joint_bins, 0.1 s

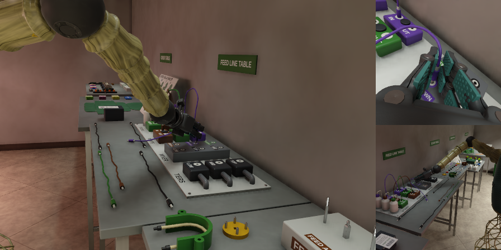R joints 116 55 37 106 -8 20 -64, 883 -326 94, 84 31 -45, 35 -94 0, 12. Torso joints 623. Camera 214 -1279 378, 54 82 -22, 84 -54 4

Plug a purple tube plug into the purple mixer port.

131 127 125 128 131 126 127 22 128
